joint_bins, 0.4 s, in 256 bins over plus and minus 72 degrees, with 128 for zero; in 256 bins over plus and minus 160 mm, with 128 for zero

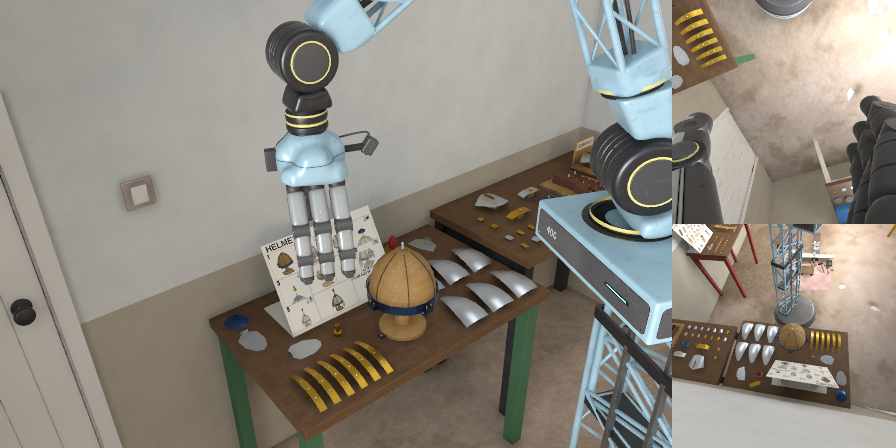R joints 14 16 21 108 -7 57 -81, 636 35 739, 0 0 -100, 0 100 0, 152, tips 0 -92 176, 30 90 178, 0 90 178, -30 90 178. Torso joints 859. Base. Camera 734 823 1200, -14 -86 -49, -98 19 -6

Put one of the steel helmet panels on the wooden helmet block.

128 128 128 128 128 128 128 255 128 128 128 128 128 128 128 128 128 128 128 128 128 128 128 119
